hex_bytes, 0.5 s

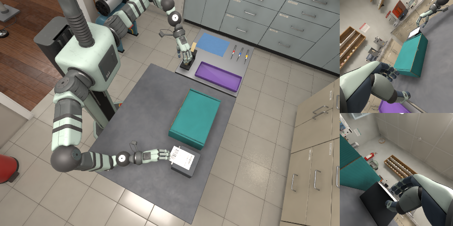R 25 847 191, 80 60 7, 60 -80 3, 26, tips 12 20 104, 18 58 105, 3 58 105, -10 59 102. L 108 717 696, 9 98 -15, -50 18 85, 47, tips 13 -10 105, 18 -69 105, 3 -70 105, -11 -70 102. Base. Camera 929, 5 89 44, 100 -5 0

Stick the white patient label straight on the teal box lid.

7F080D80E7EE7F57F2AE18008008008008008008008008008008008008027EE7FF8008008006A6800800800800800800800800800800800800800800800
